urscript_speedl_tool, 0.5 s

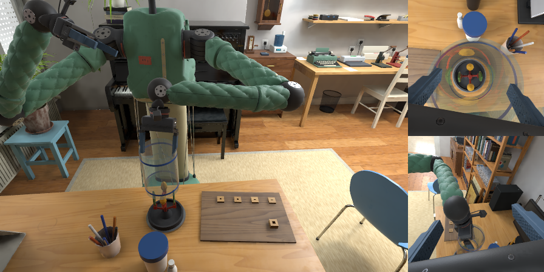R -297 154 709, 89 37 -25, -9 -39 -92, 110. L -153 482 639, -6 92 -39, -99 0 15, 104. Camera 840, 1 55 84, 100 -2 0

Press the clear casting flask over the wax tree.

speedl(in_tool([0.000, 0.000, 0.001, 0.00, 0.00, 0.00]), a=5) # right
rq_move(0) # right
speedl(in_tool([-0.078, -0.003, 0.177, -0.01, 0.00, 0.00]), a=5) # left
rq_move(0) # left
